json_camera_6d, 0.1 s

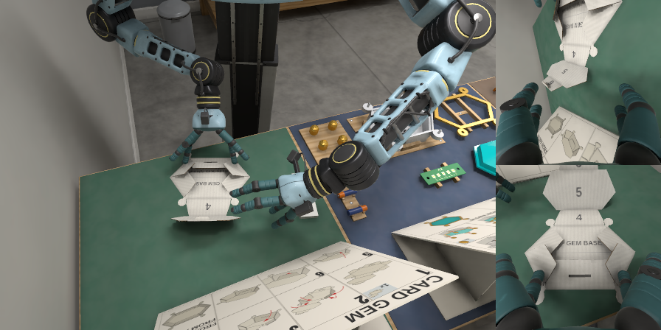R -98 -11 763, 1 98 19, -100 1 -2, 112, tips 19 -92 115, 19 93 115, -19 69 129, -19 -62 132. L 21 96 626, -75 43 50, 65 37 66, 112, tips 19 65 131, 19 -65 131, -19 -65 131, -19 65 131. Base. Camera 654, 2 -57 -82
{"right": {"position": [-0.098, -0.011, 0.763], "rotation": [0.021, 0.185, -0.982, -1.000, 0.013, -0.019], "gripper": 0.112, "thumb": [0.019, -0.092, 0.115], "index": [0.019, 0.093, 0.115], "middle": [-0.019, 0.069, 0.129], "ring": [-0.019, -0.062, 0.132]}, "left": {"position": [0.021, 0.096, 0.626], "rotation": [-0.101, -0.825, 0.557, 0.650, 0.369, 0.664], "gripper": 0.112, "thumb": [0.019, 0.065, 0.131], "index": [0.019, -0.065, 0.131], "middle": [-0.019, -0.065, 0.131], "ring": [-0.019, 0.065, 0.131]}, "base": [0.000, 0.000, 0.000]}

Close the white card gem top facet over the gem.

{"right": {"position": [-0.098, -0.010, 0.765], "rotation": [0.029, 0.185, -0.982, -1.000, 0.009, -0.028], "gripper": 0.112, "thumb": [0.019, -0.091, 0.116], "index": [0.019, 0.093, 0.114], "middle": [-0.019, 0.065, 0.131], "ring": [-0.019, -0.055, 0.134]}, "left": {"position": [-0.010, 0.120, 0.619], "rotation": [-0.094, -0.822, 0.561, 0.611, 0.398, 0.685], "gripper": 0.112, "thumb": [0.019, 0.065, 0.131], "index": [0.019, -0.065, 0.131], "middle": [-0.019, -0.066, 0.132], "ring": [-0.019, 0.065, 0.131]}, "base": [0.000, 0.000, 0.000]}
